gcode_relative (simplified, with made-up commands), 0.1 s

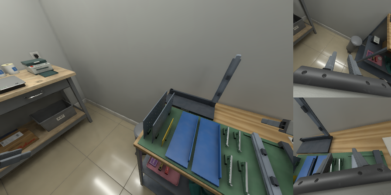R 255 -596 179, 74 -36 -57, -51 -85 -11, 62. L 392 394 124, 67 -32 -67, -43 -90 0, 35. Base. Head -13 37. Camera 125 -20 507, 78 -18 -60, -23 -97 0

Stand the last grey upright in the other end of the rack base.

T1 G91 G1 X-9.2 Y2.2 Z-13.1 A2.9 B5.0 C0.0 S61.8
